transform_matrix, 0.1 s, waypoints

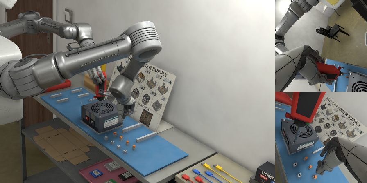R 567 -175 119, 0 1 -100, 88 48 0, 6, tips 17 35 122, 18 67 124, 7 47 81, -11 44 71. L 503 -63 287, 34 -34 -87, 62 78 -6, 36, tips 14 -22 134, 25 -75 136, 6 -74 135, -11 -73 131. Base. Camera -435 -1270 922, 64 65 -41, 74 -67 9
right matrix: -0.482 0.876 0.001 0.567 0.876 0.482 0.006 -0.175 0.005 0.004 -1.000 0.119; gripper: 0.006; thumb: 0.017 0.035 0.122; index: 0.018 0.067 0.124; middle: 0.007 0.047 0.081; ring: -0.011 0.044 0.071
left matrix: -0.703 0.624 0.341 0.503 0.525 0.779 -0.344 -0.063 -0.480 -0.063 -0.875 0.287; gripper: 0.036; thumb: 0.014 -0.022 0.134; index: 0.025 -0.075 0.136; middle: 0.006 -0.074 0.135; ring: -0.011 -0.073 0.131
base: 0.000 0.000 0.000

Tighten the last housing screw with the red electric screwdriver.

right matrix: -0.476 0.880 0.003 0.567 0.880 0.475 0.005 -0.175 0.003 0.005 -1.000 0.119; middle: 0.007 0.047 0.080; ring: -0.011 0.044 0.070
left matrix: -0.736 0.568 0.368 0.502 0.472 0.821 -0.322 -0.064 -0.485 -0.063 -0.872 0.289; gripper: 0.021; thumb: 0.013 -0.056 0.123; index: 0.023 -0.055 0.129; middle: 0.006 -0.063 0.131; ring: -0.010 -0.067 0.129
